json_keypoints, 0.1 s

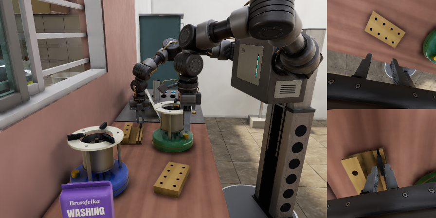R 635 -218 60, 0 0 -100, -99 13 0, 17. L 503 300 236, 0 0 -100, -20 -98 0, 44. Base. Camera 696 1030 542, -15 -94 -31, -99 15 0
{"right": {"points": [635.3, -217.6, 180.3, 653.3, -220.0, 60.2, 616.9, -215.3, 60.3]}, "left": {"points": [503.3, 299.8, 356.5, 496.5, 268.4, 236.5, 509.2, 331.2, 236.5]}, "base": [0.0, 0.0, 0.000]}

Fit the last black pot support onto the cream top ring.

{"right": {"points": [636.0, -217.9, 165.2, 654.0, -220.3, 45.2, 617.6, -215.6, 45.3]}, "left": {"points": [503.4, 300.0, 356.7, 496.6, 268.4, 236.8, 509.3, 331.2, 236.7]}}
